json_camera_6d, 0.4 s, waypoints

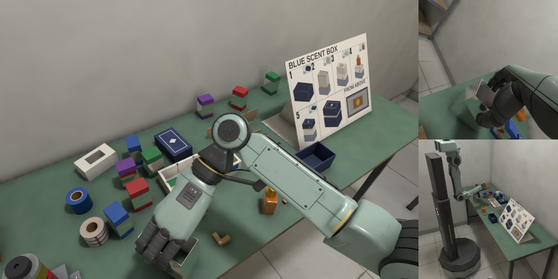R -77 214 540, -34 69 65, -49 46 -74, 71, tips 20 12 148, 27 102 150, 5 102 150, -16 103 145. Base. Camera 631, 2 -72 -70
{"arm": {"position": [-0.077, 0.214, 0.540], "rotation": [0.804, 0.566, -0.184, -0.491, 0.457, -0.741], "gripper": 0.071, "thumb": [0.020, 0.012, 0.148], "index": [0.027, 0.102, 0.150], "middle": [0.005, 0.102, 0.150], "ring": [-0.016, 0.103, 0.145]}, "base": [0.000, 0.000, 0.000]}

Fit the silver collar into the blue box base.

{"arm": {"position": [-0.077, 0.219, 0.548], "rotation": [0.805, 0.563, -0.187, -0.493, 0.459, -0.739], "gripper": 0.057, "thumb": [0.020, 0.019, 0.148], "index": [0.027, 0.094, 0.150], "middle": [0.005, 0.094, 0.150], "ring": [-0.016, 0.095, 0.145]}, "base": [0.000, 0.000, 0.000]}
